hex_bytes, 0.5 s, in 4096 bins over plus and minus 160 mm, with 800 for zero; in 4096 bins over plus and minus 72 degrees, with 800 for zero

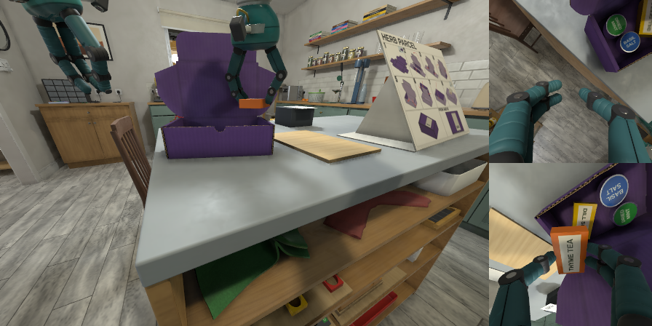R 25 3 393, 6 97 25, -94 -3 35, 42, tips 0 -30 145, 12 29 147, -12 29 146. L -264 -20 322, 7 97 21, 89 3 -45, 25, tips 0 22 145, 12 -21 146, -12 -20 146. Base. Camera 250, 0 38 92, 100 0 0

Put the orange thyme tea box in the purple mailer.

962960AE18227F087AC85800800800800800800800800800800800800800800800CDC800800800800800800800800800800800800
